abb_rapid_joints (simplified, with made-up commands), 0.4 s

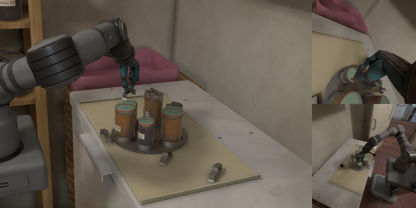R joints -115 -66 -80 122 -81 52 28, 457 125 141, 0 0 -100, 80 60 0, 6, tips 13 26 104, 13 51 105, 6 37 53. Torso joints 554. Base. Camera 70 -927 562, 38 84 -39, 92 -39 5
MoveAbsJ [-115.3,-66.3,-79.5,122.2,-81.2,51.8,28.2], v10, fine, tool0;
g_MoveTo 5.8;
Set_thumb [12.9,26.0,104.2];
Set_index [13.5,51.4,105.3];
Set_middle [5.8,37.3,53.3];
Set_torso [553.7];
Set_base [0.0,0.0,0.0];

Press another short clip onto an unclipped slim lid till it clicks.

MoveAbsJ [-115.7,-65.3,-81.3,121.9,-81.2,50.0,28.1], v20, fine, tool0;
g_MoveTo 0.0;
Set_thumb [13.9,38.0,100.6];
Set_index [15.0,40.6,101.5];
Set_middle [5.7,37.3,53.2];
Set_base [0.0,-0.1,0.0];
